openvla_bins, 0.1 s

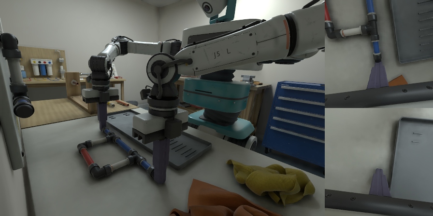R -253 82 643, -6 96 28, 75 -14 64, 0. L -6 171 376, -4 97 25, 75 -14 65, 0. Base. Camera 282, 5 -96 -27

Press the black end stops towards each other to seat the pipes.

128 128 128 128 128 128 1 128 128 128 128 128 128 0 128 128 128
